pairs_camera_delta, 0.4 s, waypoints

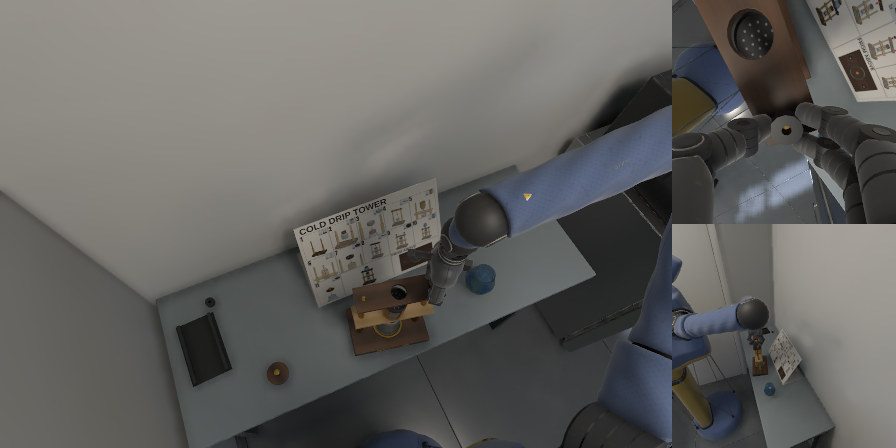R 239 142 1031, 2 46 89, 25 -86 44, 19, tips 0 -22 176, 15 20 178, -15 19 177. Base. Camera 1342, -1 -46 -89

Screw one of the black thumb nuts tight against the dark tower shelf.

position x=-1 y=-2 z=+0 rotation rx=+0.4 ry=+20.4 rz=+39.4 grip=-15 thumb thumb_x=+0 thumb_y=+16 thumb_z=-6 index index_x=+0 index_y=-13 index_z=-5 middle middle_x=+0 middle_y=-11 middle_z=-4 | base forward=+0 left=+0 turn_left=+0.0
